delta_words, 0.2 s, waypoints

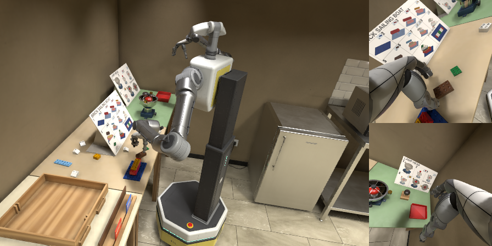R 13 479 2015, 0 100 0, -87 0 49, 104, tips 9 -10 133, 25 112 135, 7 113 135, -11 113 131. L -179 880 1230, 0 100 0, 77 0 -63, 68, tips 12 -9 134, 25 -93 136, 7 -94 135, -11 -43 71. Base. Camera 951, 5 48 88, 99 -11 0

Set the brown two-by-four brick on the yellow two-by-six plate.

R right 0 tipaway 0 L right 0 tipaway 0t500499500i500500500m500500500r500500500 B500500500
